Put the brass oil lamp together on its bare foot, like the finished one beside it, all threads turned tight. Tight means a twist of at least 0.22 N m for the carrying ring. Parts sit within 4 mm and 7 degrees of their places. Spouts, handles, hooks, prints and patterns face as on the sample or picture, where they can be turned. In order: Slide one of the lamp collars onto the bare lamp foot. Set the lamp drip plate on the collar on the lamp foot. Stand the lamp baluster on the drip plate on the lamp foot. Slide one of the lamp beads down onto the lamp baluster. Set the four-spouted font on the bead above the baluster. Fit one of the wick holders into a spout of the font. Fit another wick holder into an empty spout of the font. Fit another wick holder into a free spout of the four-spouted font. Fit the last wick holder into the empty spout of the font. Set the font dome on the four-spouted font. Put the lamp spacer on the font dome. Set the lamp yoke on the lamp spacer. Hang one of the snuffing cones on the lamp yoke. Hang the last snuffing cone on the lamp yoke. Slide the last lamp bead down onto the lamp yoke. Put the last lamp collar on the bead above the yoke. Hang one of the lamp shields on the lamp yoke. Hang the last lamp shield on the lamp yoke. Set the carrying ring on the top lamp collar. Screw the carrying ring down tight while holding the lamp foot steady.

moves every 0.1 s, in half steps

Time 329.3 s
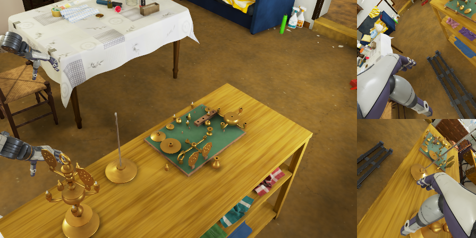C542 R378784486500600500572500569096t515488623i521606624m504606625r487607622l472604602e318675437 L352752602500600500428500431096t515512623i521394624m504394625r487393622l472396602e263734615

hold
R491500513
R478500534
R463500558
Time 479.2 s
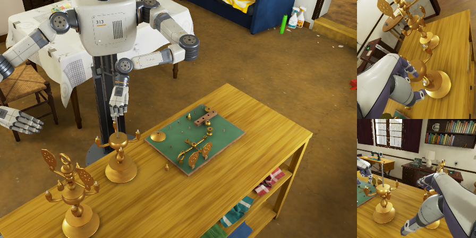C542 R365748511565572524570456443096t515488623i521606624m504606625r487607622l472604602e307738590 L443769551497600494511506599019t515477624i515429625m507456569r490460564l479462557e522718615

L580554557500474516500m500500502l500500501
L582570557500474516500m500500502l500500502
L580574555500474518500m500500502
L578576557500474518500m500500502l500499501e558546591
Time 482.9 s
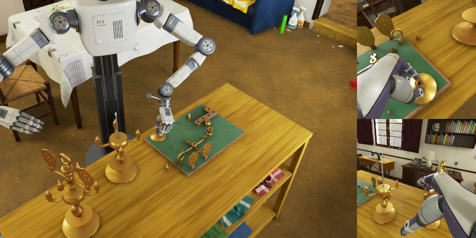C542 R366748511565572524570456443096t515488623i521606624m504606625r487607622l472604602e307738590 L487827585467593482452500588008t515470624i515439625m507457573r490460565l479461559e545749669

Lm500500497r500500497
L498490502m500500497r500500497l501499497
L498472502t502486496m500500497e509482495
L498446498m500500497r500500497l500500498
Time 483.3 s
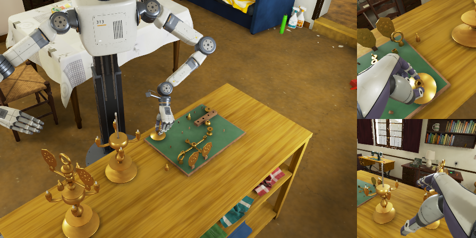C542 R366748511565572524570456443096t515488623i521606624m504606625r487607622l472604602e307738590 L487824585467593481452500588007t514470624i515439625m507456568r490460561l479460555e546747669

L496422496m500500497r500499497l500500498
L492404485500504500500
L479396470500506500500i503516495m500500497r500499498l500499498e513456469
L469396454502508500500
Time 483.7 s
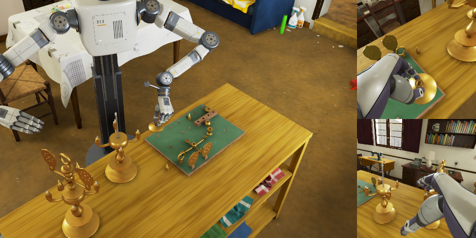C542 R366748511565572524570456443096t515488623i521606624m504606625r487607622l472604602e307738590 L485808582467593482453500588007t515470624i516440625m507456566r490459558l479460553e549740666

L462398445502510500500
L460400445500510500500m500499498r500499499l500499499
L462398445500510500500e491460437
L462398447500510500500e489454434
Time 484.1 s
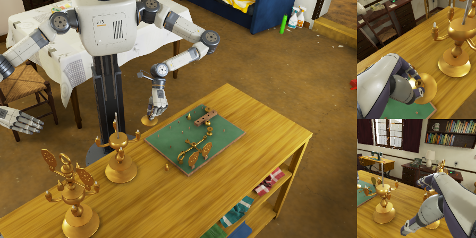C542 R366748511565572524570456443096t515488623i521606624m504606625r487607622l472604602e307738590 L477785570465593485460500592008t515470624i517440626m507455563r490458557l478458551e548733655

L462400445500510500500r499499499e485452434
L462402445500508500500e481454436
L462400445500508500500e479450437
L462400445500510500500
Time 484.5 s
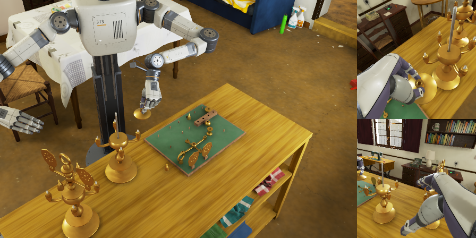C542 R366748511565573524570456443096t515488623i521606624m504606625r487607622l472604602e307738590 L469766559465593487466500594008t515470624i517440626m507455563r490457556l478458551e545723642

L462398445500510500500
L462398445498510500500
L462400447498508500500t503485496
L458408443500508500500e460450445
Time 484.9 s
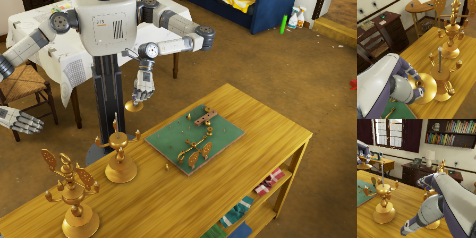C542 R366748511565573524570456443096t515488623i521606624m504606625r487607622l472604602e307738590 L462746549464593489472500596008t515470624i517440626m507455563r490457556l478458551e539713630

L453414434500508500500e450448440
L446434424500506500500e437458437
L441462417498504500500e429478436
L446488426e432492444
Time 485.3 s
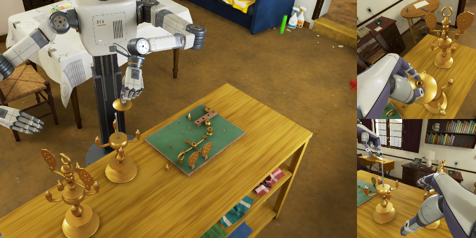C542 R366748511565573524570456443096t515488623i521606624m504606625r487607622l472604602e307738590 L451734534464593491476500597008t515470624i517440626m507455563r490457556l478458551e527705617

L458504441e446500460
Re498498500 L476506463500500502500e464500476
L490506485
hold
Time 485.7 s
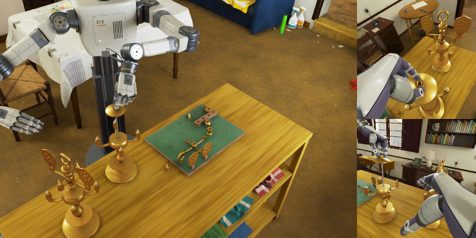C542 R366748511565572524570457443096t515488623i521606624m504606625r487607622l472604602e307738590 L446735527463593491476500597008t516470624i517440626m507455563r490457556l478458551e519705612

hold
hold
L500506498500500498500
L500510498500500496500
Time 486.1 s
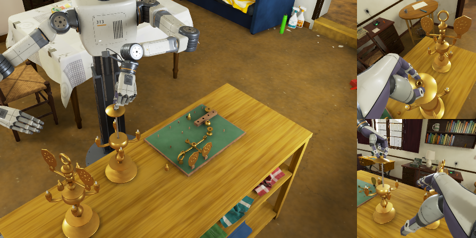C542 R366748511565572524570456443096t515488623i521606624m504606625r487607622l472604602e307738590 L446736527464593491476500597008t515470624i517440626m507455563r490457556l478458551e519705612

L500514498
L500516500
L500518500
L500520500
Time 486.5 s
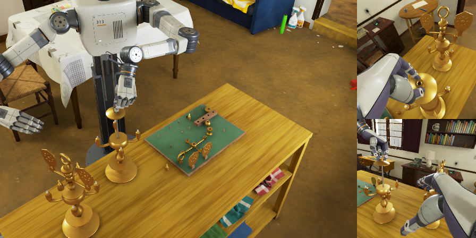C542 R366748511565572524570456443096t515488623i521606624m504606625r487607622l472604602e307738590 L446739527465593491476500597008t516470624i517440626m507455563r490457556l478458551e518707611

L500536500
L500556500t503485495
L500578500
L500590500e503544506
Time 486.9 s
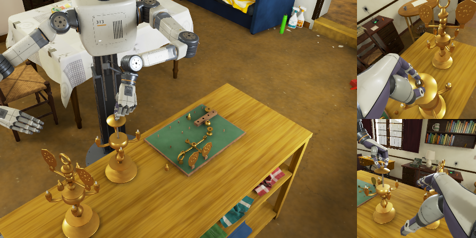C542 R366748511565572524570456443096t515488623i521606624m504606625r487607622l472604602e307738590 L446751527465593491476500597008t516470624i517440626m507455563r490457556l478458551e518712612

L500598500e498546504
L500596500e497548506
L500582500e495546506
L500566500e496532504
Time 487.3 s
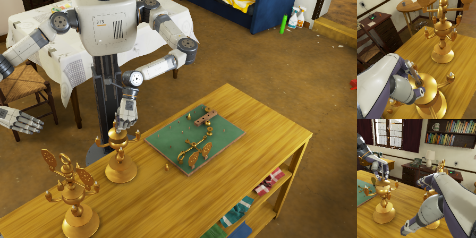C542 R366748511565572524570456443096t515488623i521606624m504606625r487607622l472604602e307738590 L446769527465593491476500597008t516470624i517440626m507455563r490457556l478458551e518722613

L500542500e498522504
L500526500e498514502
L500512500
hold
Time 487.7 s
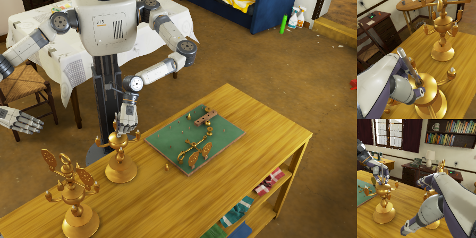C542 R366748511565572524570456443096t515488623i521606624m504606625r487607622l472604602e307738590 L446774527465593491476500597008t516470624i517440626m507455563r490457556l478458551e517725613

hold
Lt502489497i501512496
L500498500t500496499i500504499
Lt500501500i500499500
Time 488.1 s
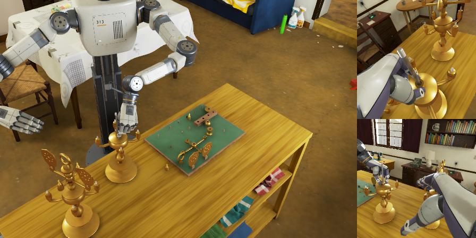C542 R366748511565572524570456443096t515488623i521606624m504606625r487607622l472604602e307738590 L446774527465593491476500597009t516472624i516439626m507455563r490457556l478458551e517725613

Lt500503500i500497500
Lt500504500i500495500
Lt500507500i500490499m500501505r500500503l501502502
Lt499503500i499493499m500501506r500501504l501503503
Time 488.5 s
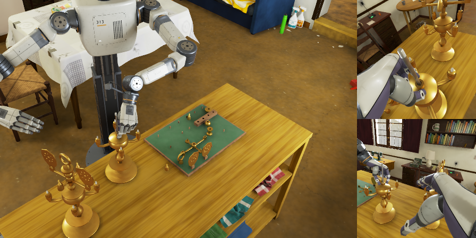C542 R366748511565572524570456443096t515488623i521606624m504606625r487607622l472604602e307738590 L446774527465593491476500597018t516477624i516431625m507456565r490458558l478460552e517725613

Lt499500500m499500507r500502507l501502505
L510492503t499503500i499496500m499500506r500501504
L527480507m500500505r500499503l500500503
L552470518500498500500m500500502r500500502
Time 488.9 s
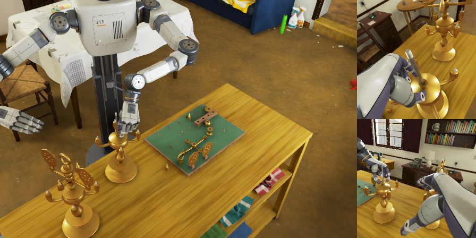C542 R366748511565572524570456443096t515488623i521606624m504606625r487607622l472604602e307738590 L449771527465593491476500597023t515480624i515426625m506457573r490458563l478461557e519724614

L577468531500494500500m500500502r500500502l500500502
L592476544498486500500e572482556
L598490557500480502500r500500501l501500502
L597506565500476502500r500501501
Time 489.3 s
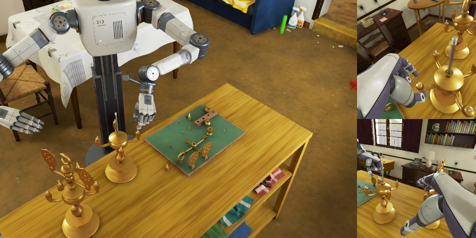C542 R366748511565572524570456443096t515488623i521606624m504606625r487607622l472604602e307738590 L467768537465593487466501594024t515480624i515426625m506457574r490459565l479461559e533721625

L595518567500476502500
L595526565500476500500r500501501e557508581
L592532562500476500500e550508580
L592538562500476500500e543510581
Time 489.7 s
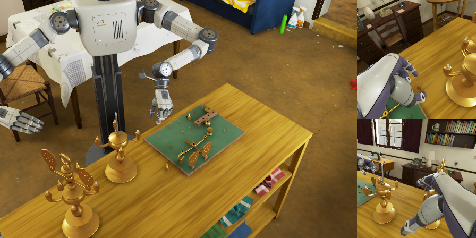C542 R366748511565572524570456443096t515488623i521606624m504606625r487607622l472604602e307738590 L486773550468593480450501587024t515481624i515426625m506457574r490460566l479461560e544723641

L590544562500478502500e539514585
L588546560500478502500e533508582
L588550560500478500500
L586552560500478500500
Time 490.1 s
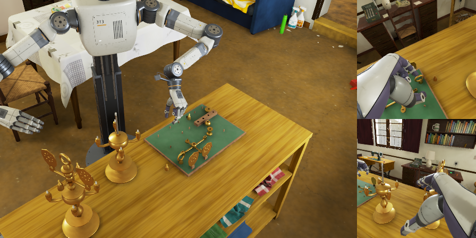C542 R366748511565572524570456443096t515488623i521606624m504606625r487607622l472604602e307738590 L504782562471592475438501578024t515481624i515426625m506457574r490460566l479461560e551726658

L586554560500478500500
L586552560500478502500
L586552560500478502500
L588552560500476502500e509494567
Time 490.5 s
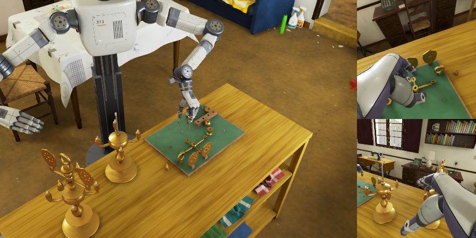C542 R366748511565572524570456443096t515488623i521606624m504606625r487607622l472604602e307738590 L521793574474592471426501568024t515481624i515426625m506457574r490460566l479461560e554727674

L588552560500476500500e507490561
L588550560500476500500
L586552560500478500500
L586550558500478502500
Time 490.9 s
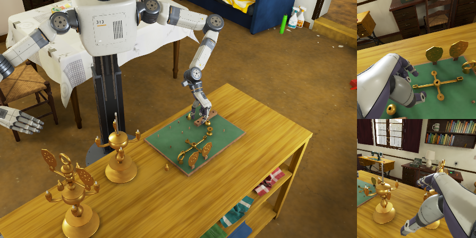C542 R366748511565572524570456443096t515488623i521606624m504606625r487607622l472604602e307738590 L539803586478592466417500555024t515481624i515426625m506457574r490460566l479461560e555726686

L586552558500478502500
L581556553500478502500
L571562546500480500500
L553562530500484500500
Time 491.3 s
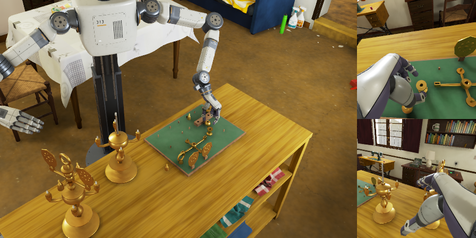C542 R366748511565572524570456443096t515488623i521606624m504606625r487607622l472604602e307738590 L555814596482591464410500543024t515481624i515426625m506457574r490460566l479461560e555726692

L527554509e496522485
L507536495e498514482
L499518494
hold
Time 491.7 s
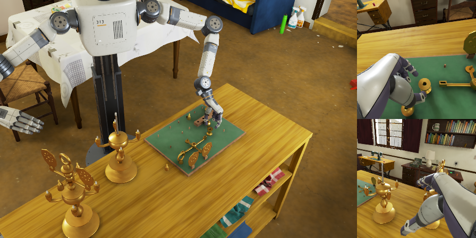C542 R366748511565572524570456443096t515488623i521606624m504606625r487607622l472604602e307738590 L557821595483591463409499541024t515481624i515426625m506457574r490460566l479461560e554729690

hold
hold
L498510496
L497522492
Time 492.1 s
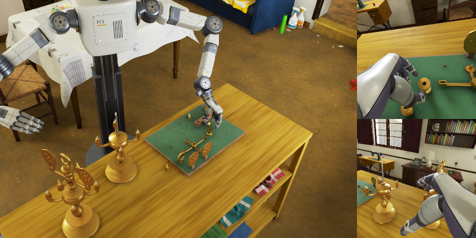C542 R366748511565572524570456443096t515488623i521606624m504606625r487607622l472604602e307738590 L556822595483591463409500541024t515481624i515426625m506457574r490460566l479461560e554729689

L493530489
L493530489
L495526491
L497520494
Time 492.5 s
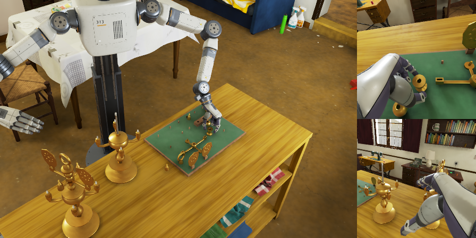C542 R366748511565572524570456443096t515488623i521606624m504606625r487607622l472604602e307738590 L555828593483591463409499541024t515481624i515426625m506457574r490460566l479461560e553734686

L498512496
hold
hold
L500498500500498500500
hold
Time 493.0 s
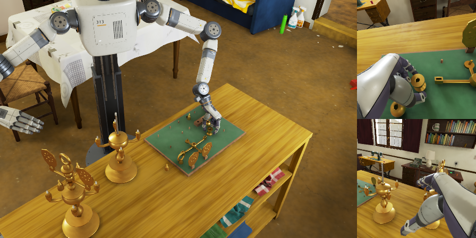C542 R366748511565572524570456443096t515488623i521606624m504606625r487607622l472604602e307738590 L555829593483591463409500540024t515481624i515426625m506457574r490460566l479461560e553735685

hold
hold
Lt500496500i500504500
hold
Lt500496500i500504500
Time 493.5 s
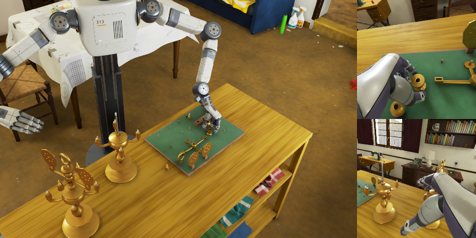C542 R366748511565572524570456443096t515488623i521606624m504606625r487607622l472604602e307738590 L555829593483591463408500540020t515478624i515429625m506457574r490460566l479461560e553735685

Lt500497500i500504500
Lt500497500i500504500
Lt500497500i500504500
Lt500497500i500504500
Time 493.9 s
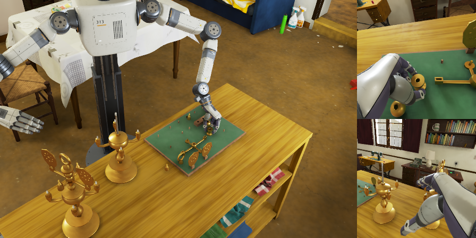C542 R366748511565572524570456443096t515488623i521606624m504606625r487607622l472604602e307738590 L555829593483591463408500540014t515474624i515433625m506457574r490460566l479461560e553735685

Lt500497500i500504500
Lt500497500i500504500
Lt500502500i500504500
Li500504500
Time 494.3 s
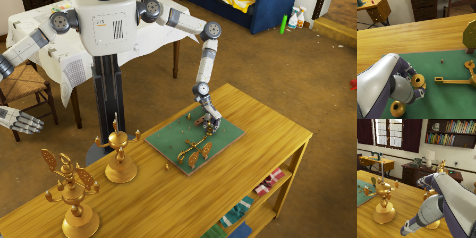C542 R366748511565572524570456443096t515488623i521606624m504606625r487607622l472604602e307738590 L555829593483591463408500540010t515472624i515438625m506457574r490460566l479461560e553735685

Li501505500
Li501505500
Li501505500
Lt500499500i500501500
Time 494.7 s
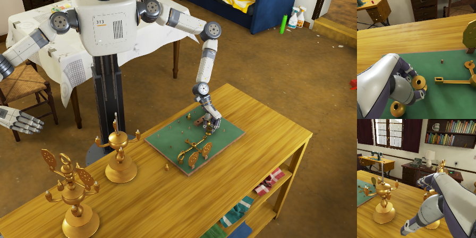C542 R366748511565572524570456443096t515488623i521606624m504606625r487607622l472604602e307738590 L555829593483591463408500540010t515475624i516443626m506457574r490460566l479461560e553735685

Lt500494499i500504498m500500499r500500499l500500499
Lt501492499i501505498m500500497r500500497l500500497
Lt501495499i501504498
L500492500i501505499m500500497r500500497l501500497
